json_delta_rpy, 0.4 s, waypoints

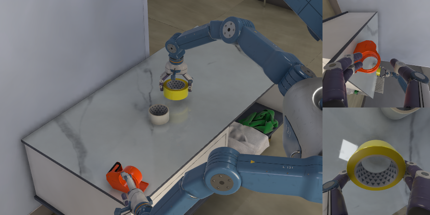R 412 -752 66, 0 -13 -99, 97 -24 3, 100, tips 0 -59 146, 12 59 147, -12 57 147. L 656 -151 104, 31 -93 -20, 6 -19 98, 64, tips 0 41 145, 12 -39 146, -12 -39 146. Camera 640 1105 1361, -7 -80 -60, -99 10 -2

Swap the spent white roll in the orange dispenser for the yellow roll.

{"right": {"position": {"x": 88.1, "y": 123.7, "z": 46.6}, "rotation": {"roll": 18.8, "pitch": -19.1, "yaw": 2.8}, "grip": 0.68, "thumb": {"thumb_x": 0.0, "thumb_y": 34.8, "thumb_z": -1.2}, "index": {"index_x": 0.0, "index_y": -32.0, "index_z": -1.0}, "middle": {"middle_x": 0.0, "middle_y": -31.1, "middle_z": -1.1}}, "left": {"position": {"x": 0.0, "y": 0.3, "z": -0.1}, "grip": 0.51, "thumb": {"thumb_x": 0.0, "thumb_y": 0.3, "thumb_z": 0.0}, "index": {"index_x": 0.0, "index_y": -0.3, "index_z": 0.0}, "middle": {"middle_x": 0.0, "middle_y": -0.3, "middle_z": 0.0}}}
